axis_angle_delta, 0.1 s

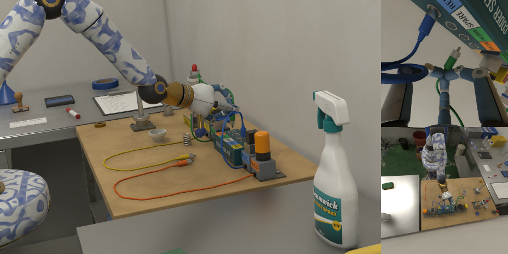R 725 176 120, 86 32 -39, -35 94 0, 1, tips 0 -10 132, 4 7 131, -7 4 130. Base. Camera 353 -1364 535, 16 95 -28, 98 -19 -9

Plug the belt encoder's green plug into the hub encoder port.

position: 0.7 0.8 -0.4; rotation: 0.90 -0.37 -0.22 0.2; gripper: 1.0; thumb: 0.0 1.7 -1.4; index: -1.7 -1.4 -2.0; middle: 1.9 -1.1 -1.8
